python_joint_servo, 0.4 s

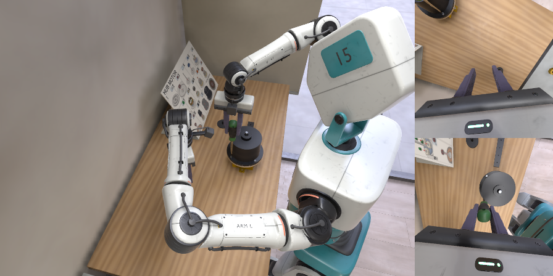R joints 140 7 -126 90 -37 72 128, 426 -23 241, 0 0 -100, -94 -34 0, 33. L joints 115 45 -99 97 109 -97 103, 459 220 226, 0 0 -100, -77 64 0, 50. Torso joints 373. Base. Camera 54 625 1052, 40 -52 -75, -82 -57 -4
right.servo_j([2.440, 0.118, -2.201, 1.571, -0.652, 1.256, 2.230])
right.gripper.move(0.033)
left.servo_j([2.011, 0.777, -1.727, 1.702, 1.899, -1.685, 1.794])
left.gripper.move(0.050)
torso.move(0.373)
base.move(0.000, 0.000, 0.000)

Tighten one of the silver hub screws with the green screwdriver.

right.servo_j([2.310, 0.200, -2.027, 1.572, -0.834, 1.361, 1.490])
right.gripper.move(0.000)
